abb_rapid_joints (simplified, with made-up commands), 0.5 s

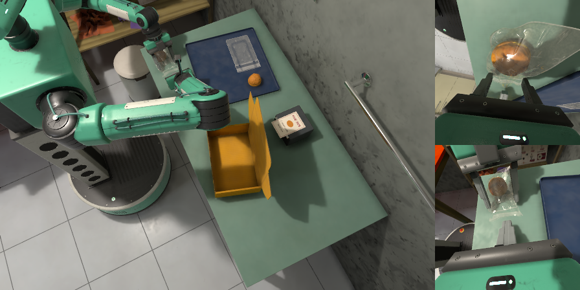R joints 97 21 -137 112 -112 -2 9, 453 37 28, -4 74 -67, 100 5 1, 0. L joints 27 45 -48 122 64 -73 -27, 441 114 22, 6 -53 -85, 99 11 0, 66. Torso joints 615. Base. Camera 305 -747 1187, 15 33 -93, 91 -41 0
T_ROB_R: MoveAbsJ [97.4,21.1,-137.4,111.5,-112.0,-1.9,9.3], v10, fine, tool0;
T_ROB_R: g_MoveTo 0.0;
T_ROB_L: MoveAbsJ [26.8,44.7,-48.0,122.5,64.5,-72.9,-27.0], v10, fine, tool0;
T_ROB_L: g_MoveTo 65.6;
Set_torso [615.4];
Set_base [0.0,0.0,0.0];

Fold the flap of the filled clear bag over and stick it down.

T_ROB_L: MoveAbsJ [26.3,44.7,-48.3,121.9,63.9,-72.2,-27.5], v20, fine, tool0;
Set_base [0.0,-0.2,0.0];
